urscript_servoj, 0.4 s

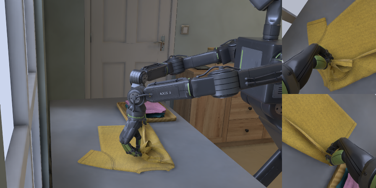R joints 69 27 -76 71 71 -86 43, 518 -147 812, -58 3 -81, 81 -1 -58, 1, tips 16 41 123, 21 57 125, 4 57 125, -13 53 122, -28 55 109. L joints 84 15 -104 46 94 -69 32, 590 132 814, -53 -1 -85, -85 1 53, 0, tips 15 -53 119, 25 -55 126, 4 -52 124, -12 -48 122, -28 -50 109. Torso joints 395. Base. Camera 804 1173 1331, -19 -94 -27, -98 19 4
servoj([1.2034, 0.4786, -1.3313, 1.2460, 1.2346, -1.4931, 0.7572]) # right
rq_move(252) # right
set_thumb([0.016, 0.041, 0.123]) # right
set_index([0.021, 0.057, 0.125]) # right
set_middle([0.004, 0.057, 0.125]) # right
set_ring([-0.013, 0.053, 0.122]) # right
set_little([-0.028, 0.055, 0.109]) # right
servoj([1.4609, 0.2552, -1.8197, 0.8094, 1.6421, -1.2117, 0.5625]) # left
rq_move(255) # left
set_thumb([0.015, -0.053, 0.119]) # left
set_index([0.025, -0.055, 0.126]) # left
set_middle([0.004, -0.052, 0.124]) # left
set_ring([-0.012, -0.048, 0.122]) # left
set_little([-0.028, -0.050, 0.109]) # left
set_torso([0.395])
set_base([0.000, 0.000, 0.0000])

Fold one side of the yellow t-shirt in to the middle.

servoj([1.2028, 0.4761, -1.3313, 1.2398, 1.2351, -1.4930, 0.7539]) # right
rq_move(254) # right
set_thumb([0.016, 0.049, 0.119]) # right
set_index([0.021, 0.052, 0.123]) # right
set_middle([0.004, 0.054, 0.124]) # right
servoj([1.4563, 0.2515, -1.8185, 0.8011, 1.6427, -1.2119, 0.5580]) # left
set_thumb([0.018, -0.069, 0.110]) # left
set_index([0.020, -0.037, 0.118]) # left
set_middle([0.005, -0.045, 0.121]) # left
set_little([-0.027, -0.051, 0.109]) # left
